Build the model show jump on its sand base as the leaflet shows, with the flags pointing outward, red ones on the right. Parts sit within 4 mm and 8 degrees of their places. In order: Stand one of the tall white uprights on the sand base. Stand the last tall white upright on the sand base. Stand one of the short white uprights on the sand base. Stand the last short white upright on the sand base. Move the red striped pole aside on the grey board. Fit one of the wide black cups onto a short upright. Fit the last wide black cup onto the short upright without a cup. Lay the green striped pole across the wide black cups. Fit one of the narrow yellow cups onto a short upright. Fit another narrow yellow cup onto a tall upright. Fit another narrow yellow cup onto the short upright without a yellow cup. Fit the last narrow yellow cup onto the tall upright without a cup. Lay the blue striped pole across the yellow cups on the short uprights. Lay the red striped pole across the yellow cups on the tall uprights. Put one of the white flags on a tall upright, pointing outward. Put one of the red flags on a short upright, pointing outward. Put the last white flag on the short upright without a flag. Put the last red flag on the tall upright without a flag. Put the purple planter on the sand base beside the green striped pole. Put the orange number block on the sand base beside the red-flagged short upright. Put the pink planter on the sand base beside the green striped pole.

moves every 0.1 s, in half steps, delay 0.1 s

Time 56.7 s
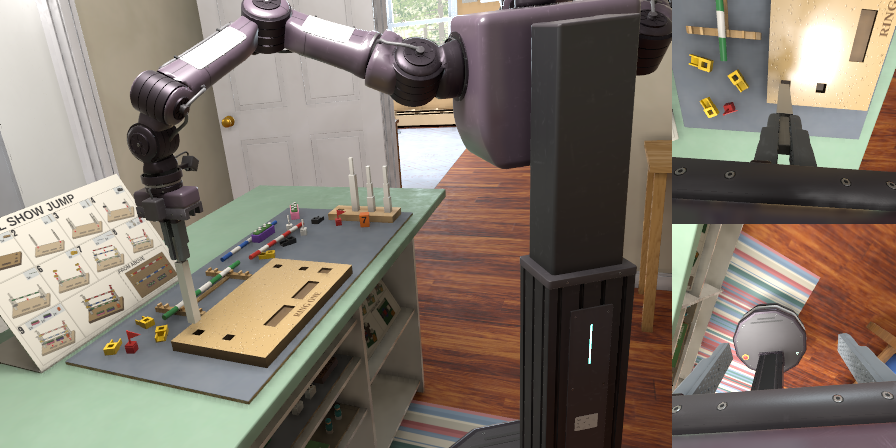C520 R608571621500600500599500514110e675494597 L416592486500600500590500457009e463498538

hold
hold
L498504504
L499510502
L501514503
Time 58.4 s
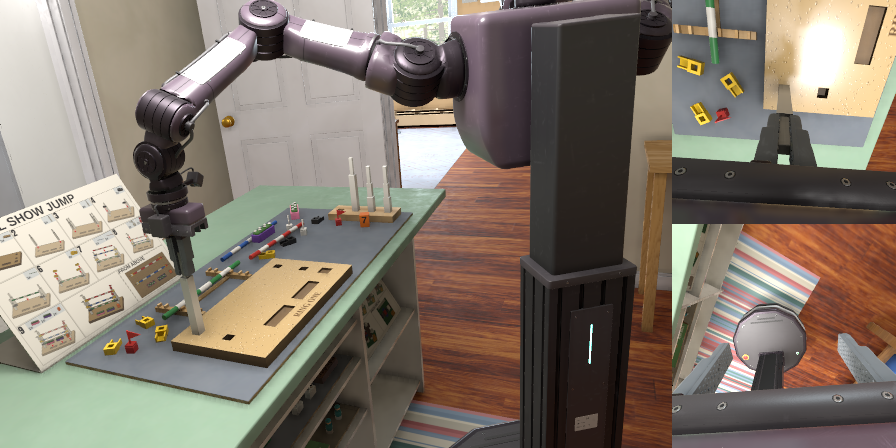C520 R608571621500600500599500514110e675494597 L417600486500600500591500457009e462501537

L496514503
L499514502
L499512502
hold
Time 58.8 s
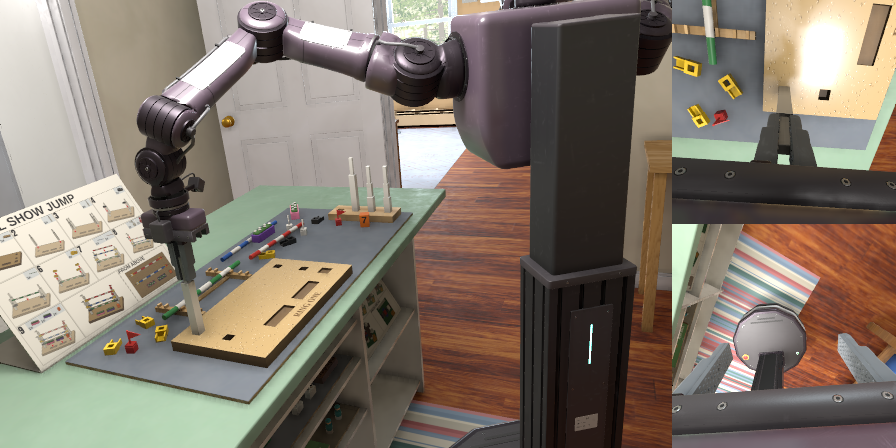C520 R608571621500600500599500514110e675494597 L417602486500600500590500457009e462501537

hold
L496506503500500500513
hold
hold
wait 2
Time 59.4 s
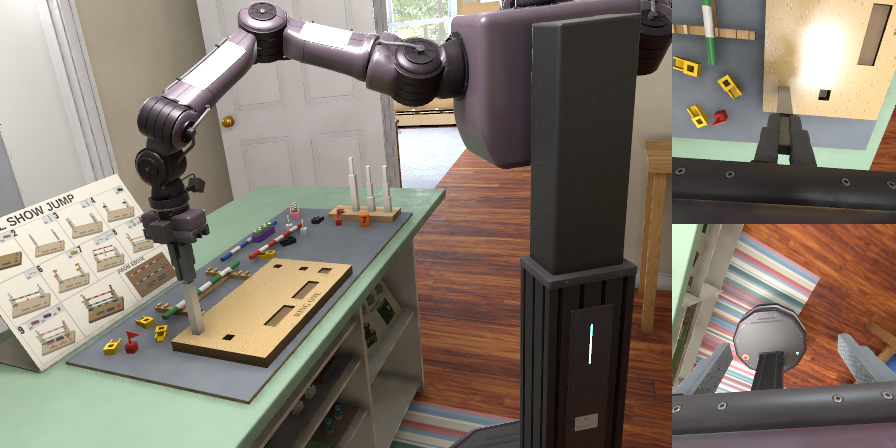C520 R608571621500600500599500514110e675494597 L417603486500600500590500457022e462502537

hold
L499502502
hold
hold
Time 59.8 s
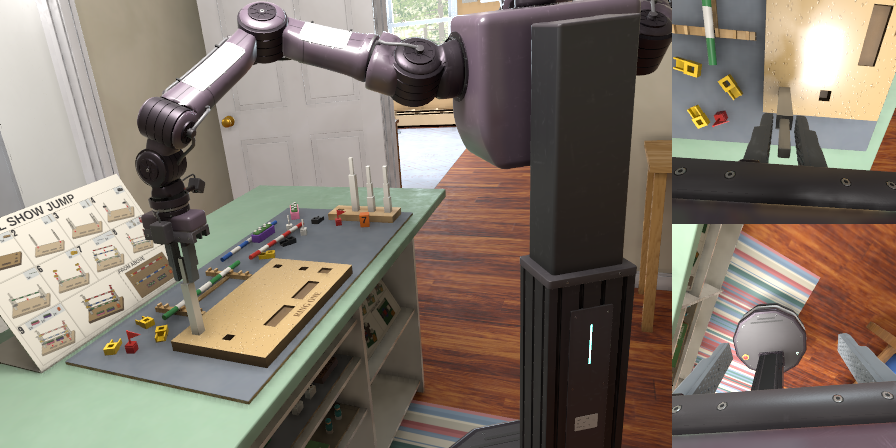C520 R608571621500600500599500514110e675494597 L417603487500600500590500457022e462502537

hold
hold
L497492501
L498478504
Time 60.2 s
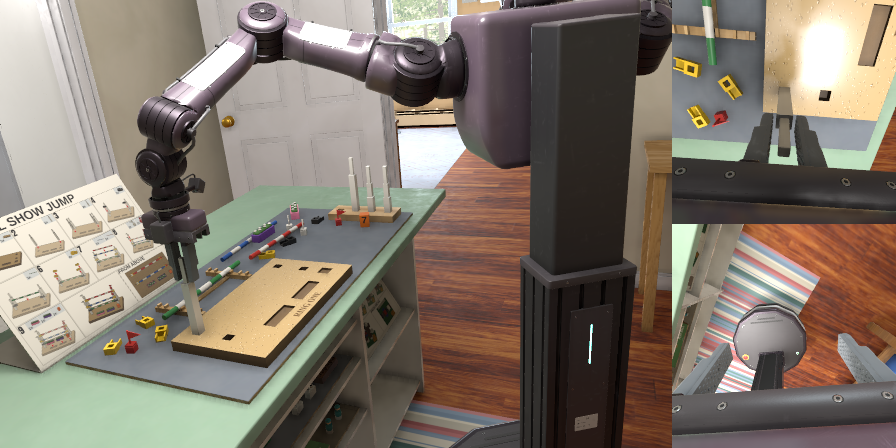C520 R608571621500600500599500514110e675494597 L417602486500600500590500457022e462501537

L498462504
L499452502
L497448501
L497450501e513472500
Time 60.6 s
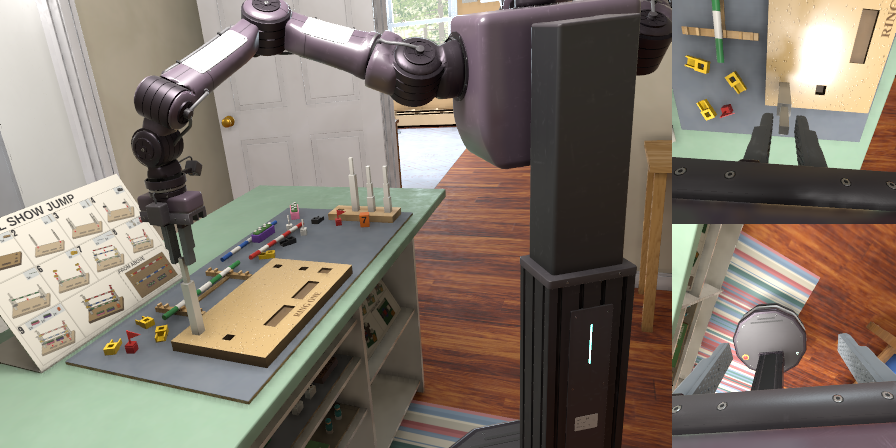C520 R608571621500600500599500514110e675494597 L417591487499600500590500457022e464497539

L497460501
L498472504
L496488503
hold
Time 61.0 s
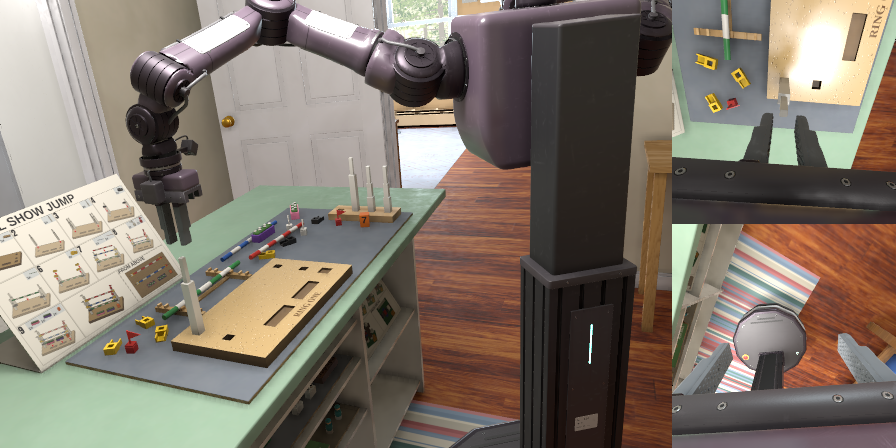C520 R608571621500600500599500514110e675494597 L417584487499600499590500457022e466494539

L497504501
hold
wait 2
B502497500
B508488500
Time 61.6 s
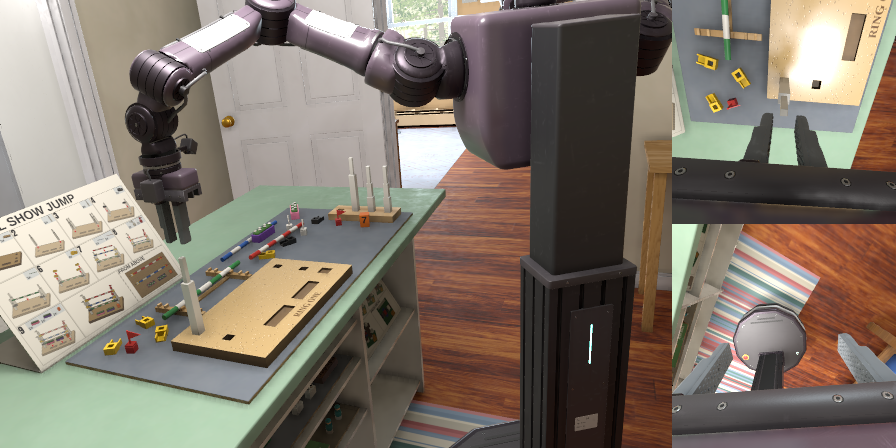C520 R608571621500600500599500514110e675494597 L417584487500600500590500457022e466494540

B516475500
B524463500
B529456500
B531453500
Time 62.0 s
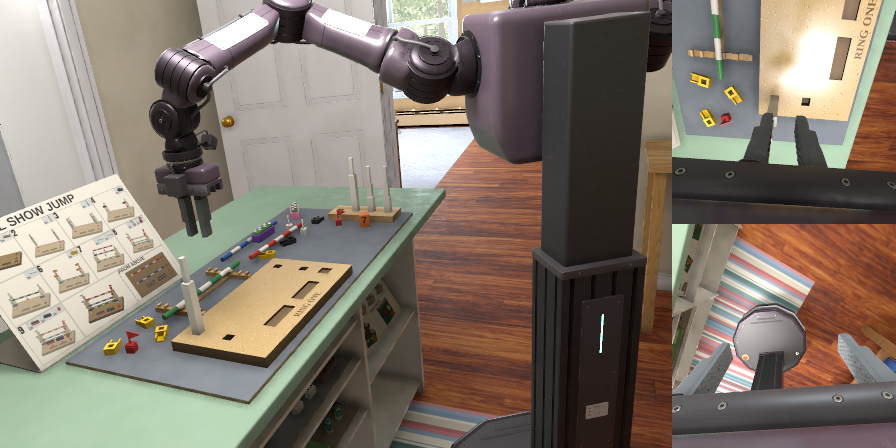C520 R621571633500600500599500514110e688495609 L431584499499600500590500457022e479494552

B529455500
B525462500
B519472500
B511484500
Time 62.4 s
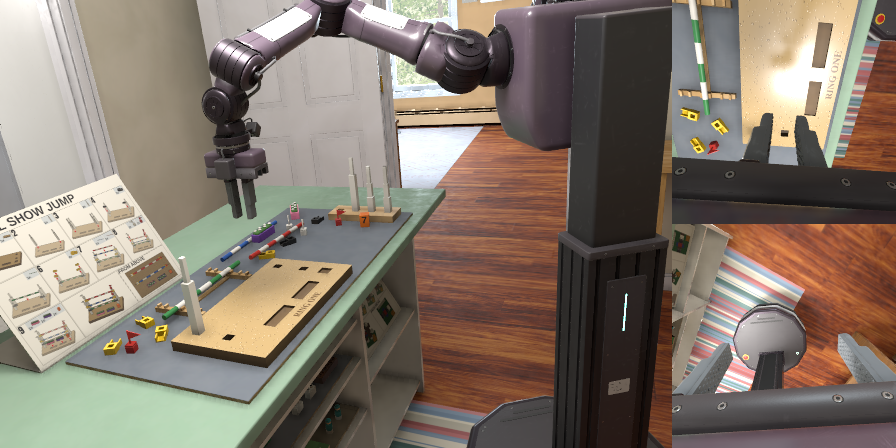C520 R637571646500600500599500514110e703494622 L446584512499600499590500457022e494494564

hold
hold
hold
hold
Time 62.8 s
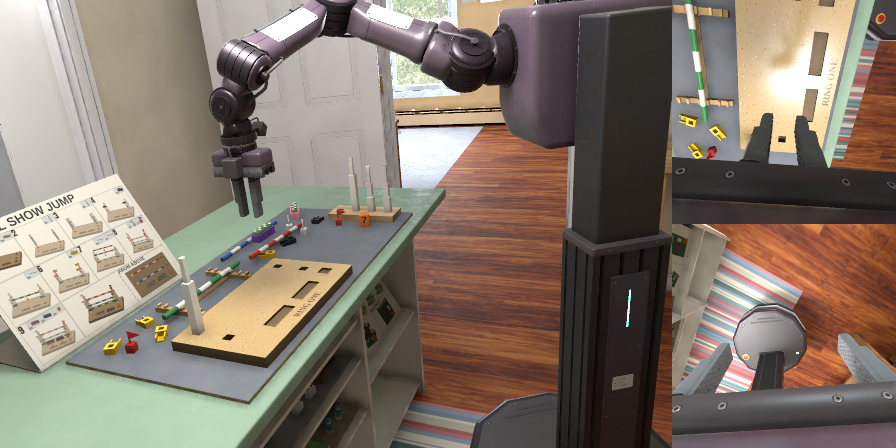C520 R637571646500600500599500514110e704494623 L446585512500600500591500457022e495494565

hold
hold
hold
hold
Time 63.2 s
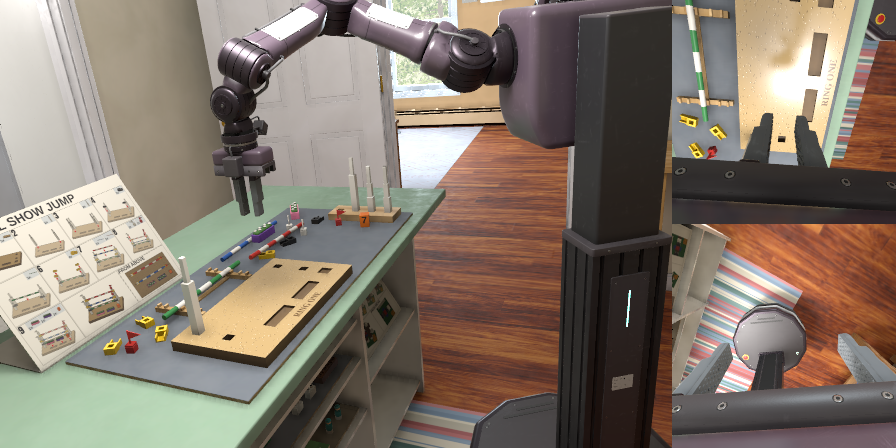C520 R638571647500600500599500514110e704494623 L447584513499600500590500457022e495494566

hold
hold
L501482507
L506466519500500500503e520470513
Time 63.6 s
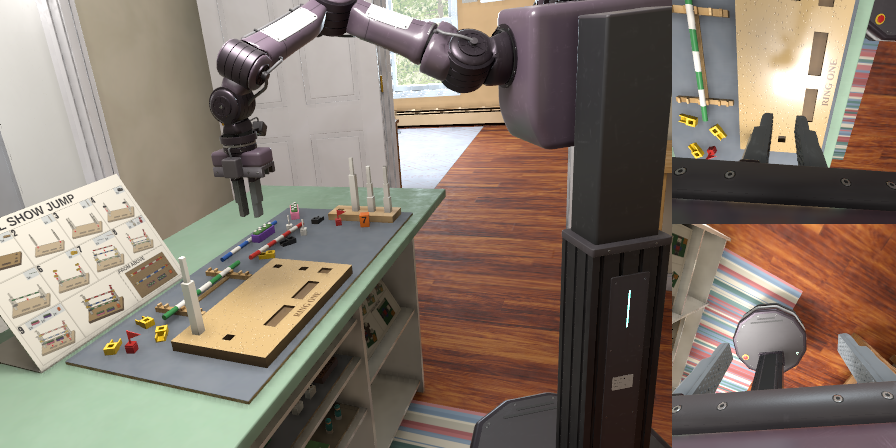C520 R637571647500600500599500514110e704494623 L447582513500600500590500457022e496493566

L519468555e536462544
L533480592e550468576
L542492614e561476591
L545502621
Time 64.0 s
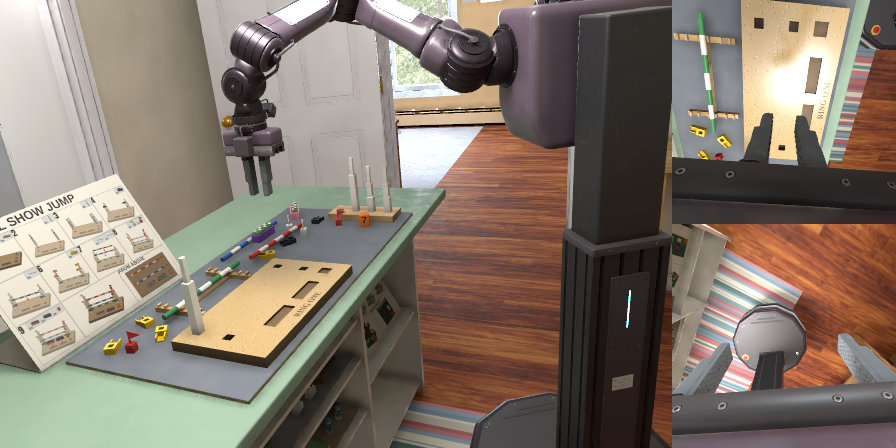C520 R638571647500600500599500514110e704494623 L454577531499600500590501457025e506487580

L546506619
L545508616
L546506619
L546506619e588486553
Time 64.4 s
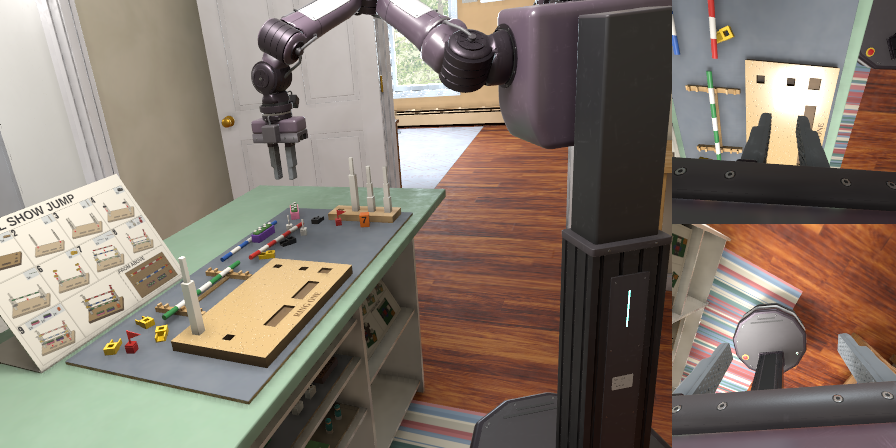C520 R637571647500600500599500514110e704494623 L465577557499600499591500457025e522485598

L546506619
L544506618501498498500
L543506620
L545506621
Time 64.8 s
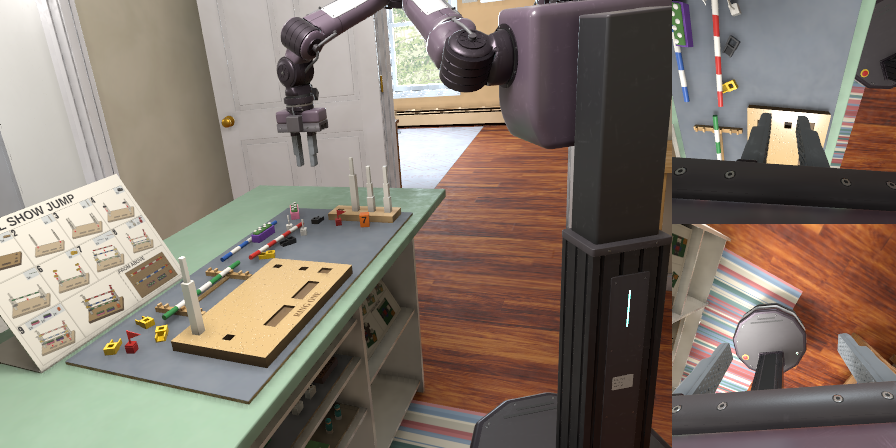C520 R638571647500600500599500514110e704494623 L475578583500600499591500458025e540484606

L546506619
L546506619e572492509
L543506620e563492501
L544504618
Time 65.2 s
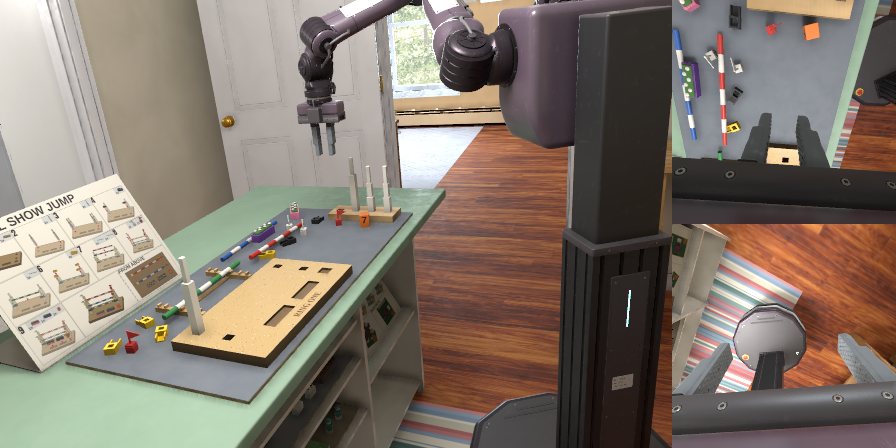C520 R638571647500600500599500514110e704494623 L486579609500600499591500458025e555484609

L546506619
L544508618
L540518609
L533530592
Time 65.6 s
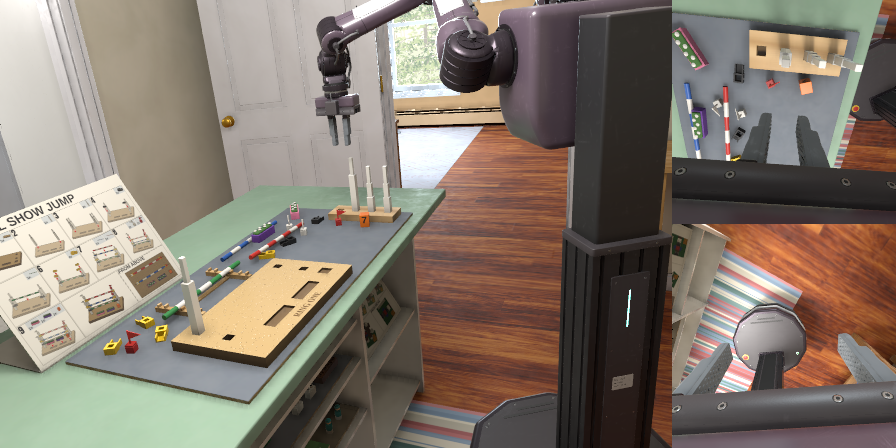C520 R638571647500600500599500514110e704494623 L496580634500600499591500458025e561486611

L518542552e507512508
L502546517
L496532503
L497516501
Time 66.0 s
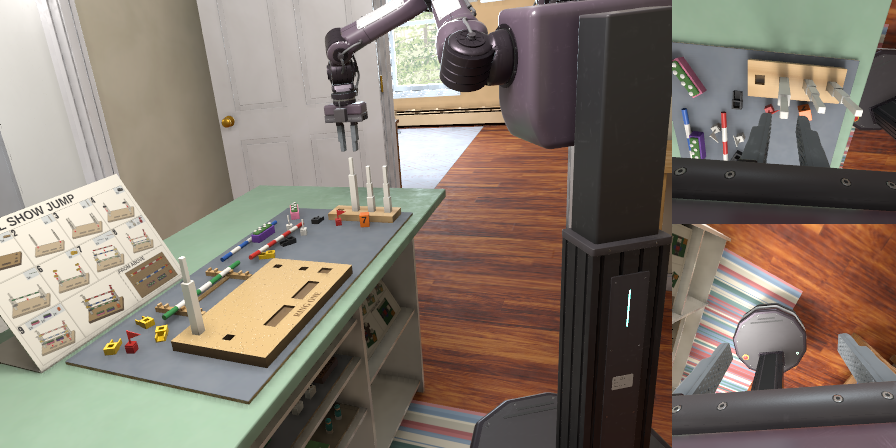C520 R637571647500600500599500514110e704494623 L499588641500600500591500458025e560490613

hold
hold
hold
hold
L496518503
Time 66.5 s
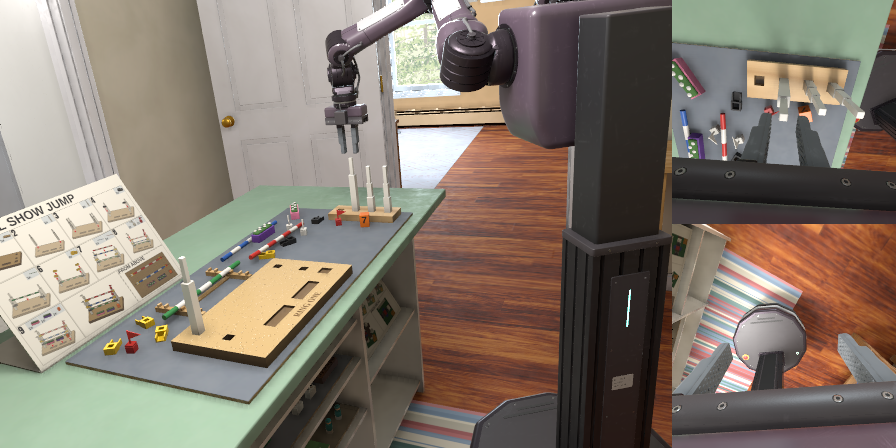C520 R638571647500600500599500514110e704494623 L499588641500600500591500458025e561490613

L496530503
L497542501
L496548503
L496548503
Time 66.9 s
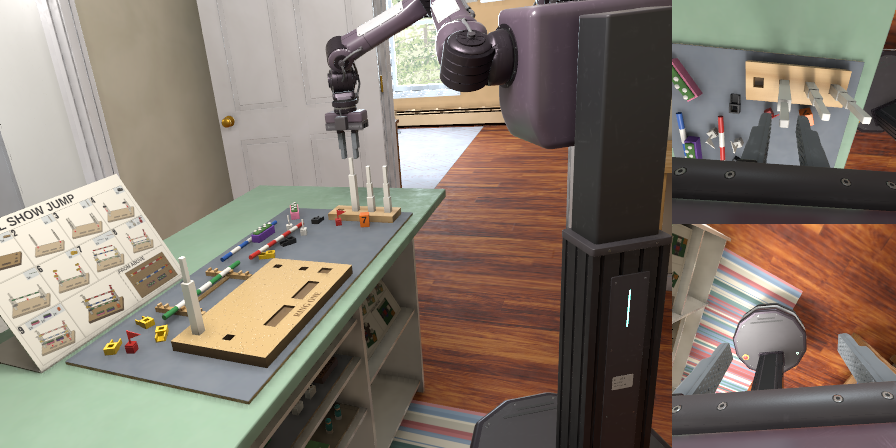C520 R637571647500600500599500514110e704494623 L499594640500600500591500458025e559494616

L499542502
L497532501
L497520501
L499512502
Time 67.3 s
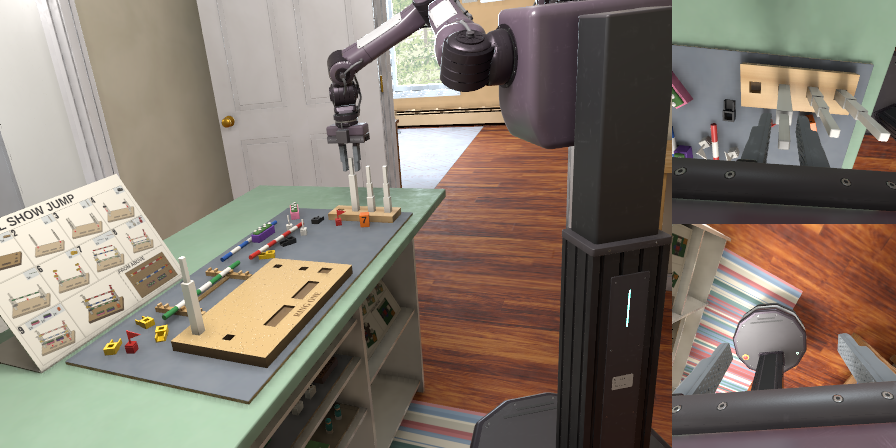C520 R637571647500600500599500514110e704494623 L499602641500600500591500458025e558498617

hold
hold
L496504503500500500475
hold
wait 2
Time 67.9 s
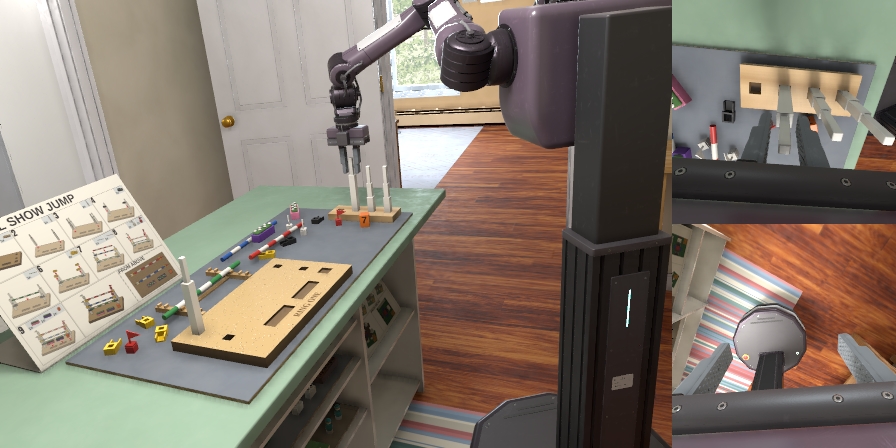C520 R637571647500600500599500514110e704494623 L499602641500600500591500458025e558498617

hold
hold
hold
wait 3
L499484502
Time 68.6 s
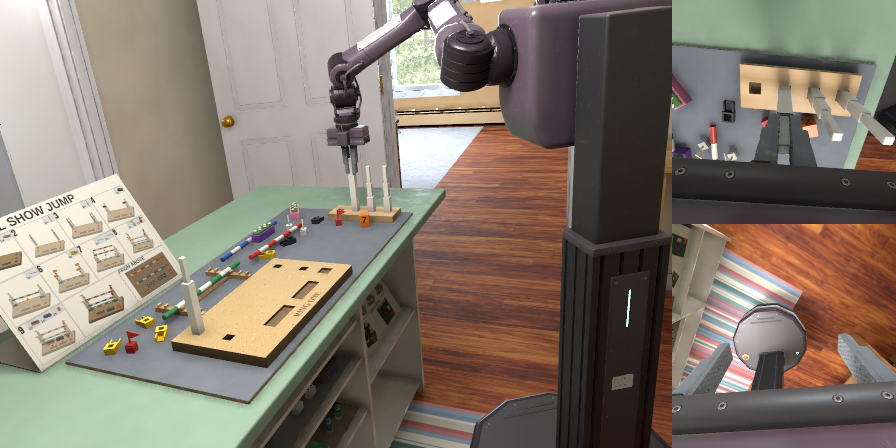C520 R637571647500600500599500514110e704494623 L499602641500600500591500458009e558498617

L496462500
L486442484
L473434461e503454477
L456454429e490464481
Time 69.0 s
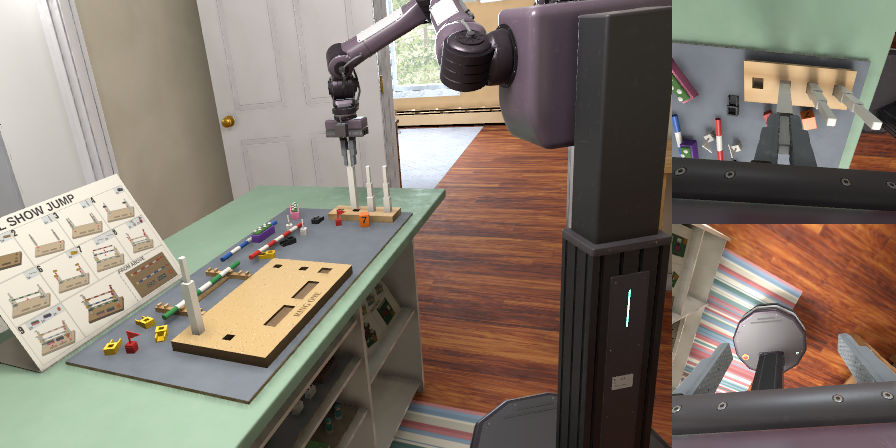C520 R638571647500600500599500514110e704494623 L497592638499600500591501458009e559491614

L442482404e476482490
L433496395e465492493
L431498394e457494491
L434496393e452496488
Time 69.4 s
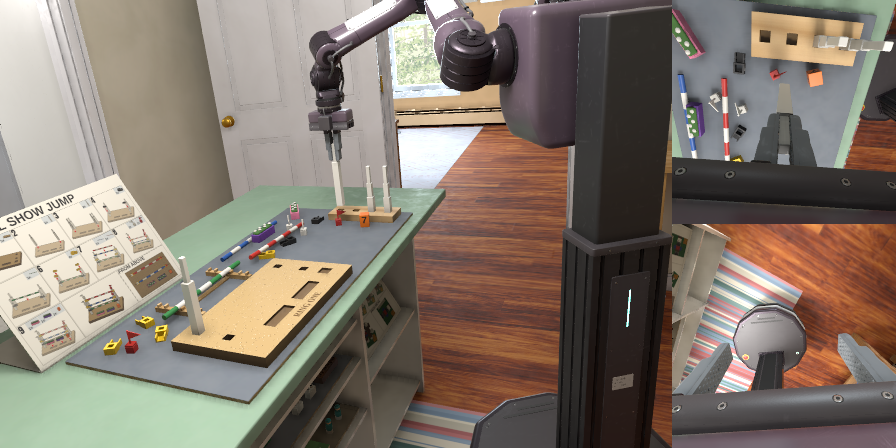C520 R637571647500600500599500514110e704494623 L485587617500600500591500458009e550489612

L436494394e447496486
L436496394e440498482
L435496391e433500476
L434496393e430500470
